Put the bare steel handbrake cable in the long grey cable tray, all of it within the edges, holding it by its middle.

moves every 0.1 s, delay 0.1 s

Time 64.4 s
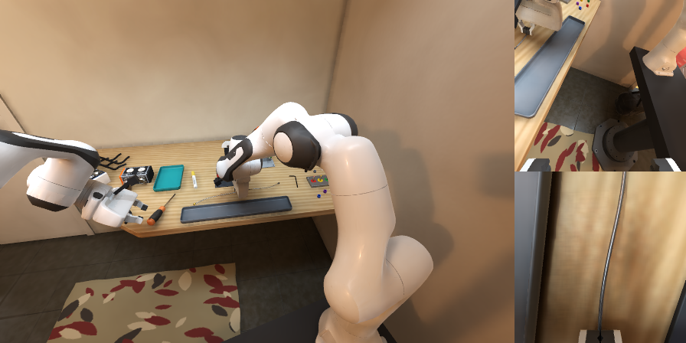C537 R476678446490599498467498594001e537563364 L409638372581558505531466411080e392540274

R499462478500506499500
R499465474500506498500
R499468471500506498500
R499479470499505499500
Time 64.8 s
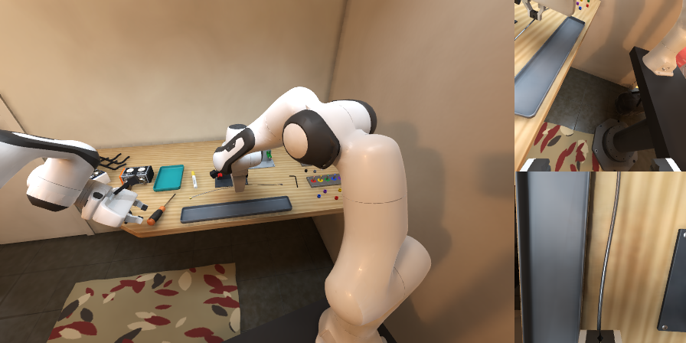C537 R476661436491600500476497597001e540552352 L409638373581558505531466411080e392540274

R500489470499504499500
R500499475499503499500
R499502482500502499500
R499503491
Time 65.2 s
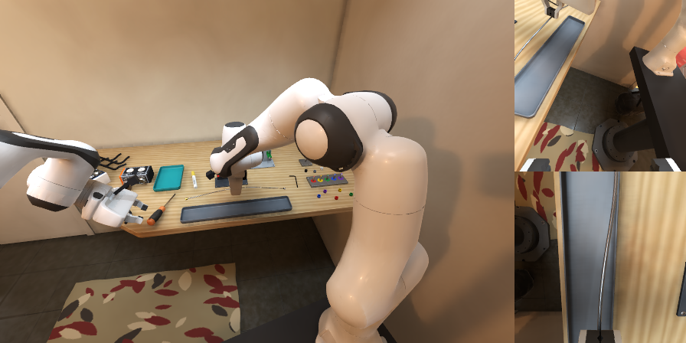C537 R476655424492600501483498598001e543546343 L409638373581558505531466411080e392540274

R500501497
hold
hold
hold
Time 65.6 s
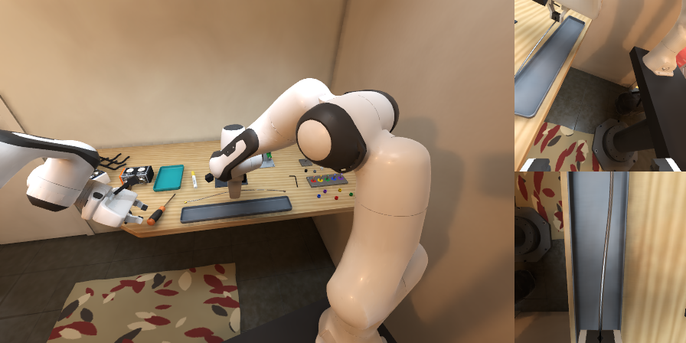C537 R476656422493600501483498599001e544545342 L409638372581559505531466411080e392540274

hold
hold
hold
hold
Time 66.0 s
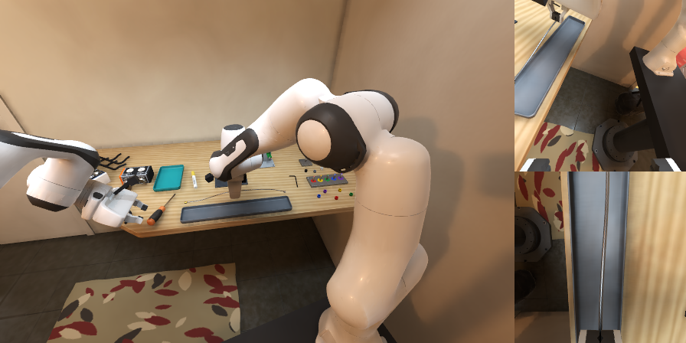C537 R476656422493600501483498599001e544545342 L409638372581559505531466411080e392540274

hold
hold
hold
hold
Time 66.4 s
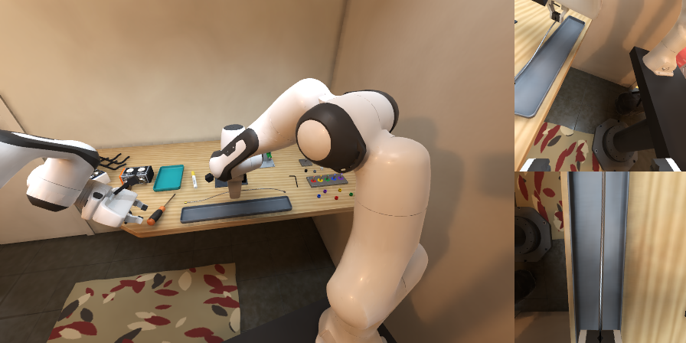C537 R476656422493600501483498599001e544545342 L409638372581559505531466411080e392540274

hold
hold
hold
hold
